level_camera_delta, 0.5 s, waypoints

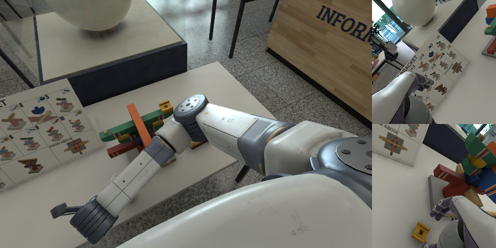R -204 627 165, 0 100 0, 2 0 100, 52, tips 15 13 124, 24 80 125, 7 80 125, -10 40 66, -21 39 60. L -488 391 98, 0 100 0, 15 0 -99, 96, tips 15 12 123, 21 -106 124, 4 -106 125, -13 -107 122, -28 -104 102. Base. Camera 1436, 0 82 58, 100 0 0

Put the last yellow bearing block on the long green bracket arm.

R499549501501502501501t500500500i500500500m500500500r500500500l499500500 L500500500 B500500500
